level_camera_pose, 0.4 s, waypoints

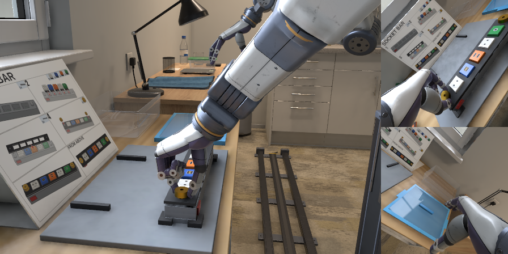R 133 132 1227, 0 100 0, -99 0 14, 96, tips 15 -12 123, 21 106 124, 4 106 125, -13 107 122, -28 104 102. L -14 295 597, -1 100 -2, 87 0 -49, 10, tips 15 -29 124, 17 -63 125, 7 -44 70, -10 -42 62, -22 -41 56. Base. Camera 368, 0 28 96, 100 0 0
R533533557500600500401500514096t500500500i500500500m500500500r500500500l500500500 L496574399499600498587500451010t500500500i500500500m500500500r500500500l500500500 B500500500

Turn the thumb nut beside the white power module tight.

L496574399499600498587500451000t496482496i505517495m500500499r500500499
